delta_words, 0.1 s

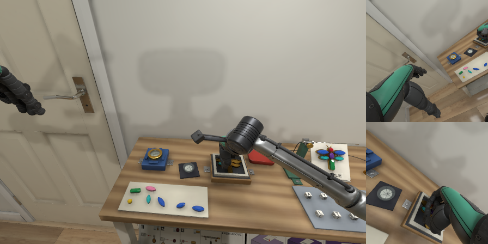R 126 406 398, 0 100 1, 10 -1 99, 0, tips 17 40 104, 20 51 106, 6 43 68, -10 40 60, -21 40 54. L -279 138 219, 0 100 0, -7 0 -100, 96, tips 15 12 123, 21 -106 124, 4 -106 125, -13 -107 122, -28 -104 102. Base. Camera 434, -1 52 85, 100 1 0

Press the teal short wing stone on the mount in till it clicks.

R left 4 up 8 near 8 tipnear 1 open 1t501492502i498510502m500499503r500500503l500500503 L away 2 tipaway 0 B500500500
